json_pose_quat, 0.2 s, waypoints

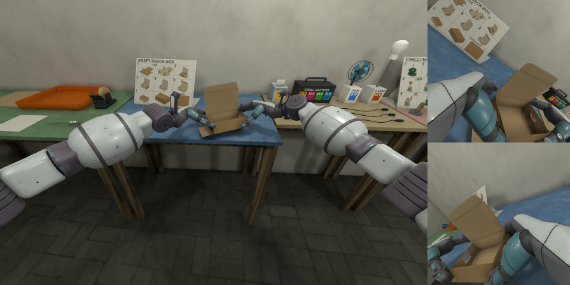R 980 -156 858, -15 86 -48, 99 17 1, 115, tips 21 -6 154, 30 136 150, 5 123 155. L 958 -7 867, 15 -90 -41, -96 -23 17, 119, tips 21 18 149, 30 -134 151, 6 -135 152. Base. Head -2 36. Camera 267 -4 1238, 81 -3 -59, -4 -100 0
{"right": {"position": [0.980, -0.156, 0.858], "rotation": [0.388, -0.553, -0.659, -0.330], "gripper": 0.115, "thumb": [0.021, -0.006, 0.154], "index": [0.030, 0.136, 0.150], "middle": [0.005, 0.123, 0.155]}, "left": {"position": [0.958, -0.007, 0.867], "rotation": [0.388, 0.688, -0.482, 0.380], "gripper": 0.119, "thumb": [0.021, 0.018, 0.149], "index": [0.030, -0.134, 0.151], "middle": [0.006, -0.135, 0.152]}, "base": [0.000, 0.000, 0.000], "head": [-0.042, 0.628]}

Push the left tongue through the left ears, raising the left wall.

{"right": {"position": [0.980, -0.156, 0.859], "gripper": 0.100, "thumb": [0.021, 0.015, 0.157], "index": [0.029, 0.119, 0.155], "middle": [0.006, 0.112, 0.155]}, "left": {"position": [0.953, 0.016, 0.874], "rotation": [0.389, 0.687, -0.482, 0.380], "thumb": [0.021, 0.019, 0.149]}}
